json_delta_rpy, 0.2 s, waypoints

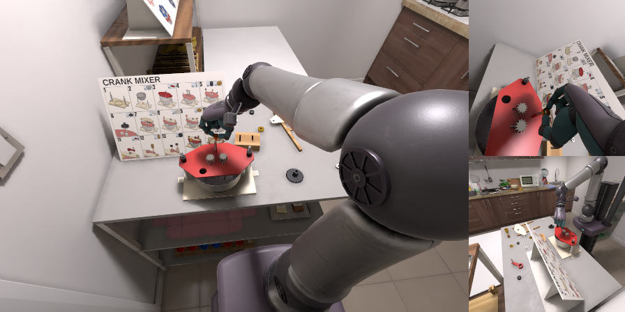R 452 150 181, 0 0 -100, 50 87 0, 5, tips 18 33 106, 18 60 108, 6 45 62, -10 43 56, -22 42 51. Base. Camera 17 146 633, 62 -7 -78, -11 -99 0

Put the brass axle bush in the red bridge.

{"arm": {"position": {"x": 1.3, "y": 6.6, "z": 1.0}, "rotation": {"roll": 0.2, "pitch": -0.3, "yaw": -0.1}, "grip": 0.00, "thumb": {"thumb_x": -0.1, "thumb_y": 2.7, "thumb_z": -1.5}, "index": {"index_x": 0.9, "index_y": -5.0, "index_z": -2.4}, "middle": {"middle_x": 0.0, "middle_y": -0.8, "middle_z": 0.5}, "ring": {"ring_x": -0.1, "ring_y": 0.2, "ring_z": -0.1}, "little": {"little_x": 0.7, "little_y": -0.8, "little_z": 0.7}}}
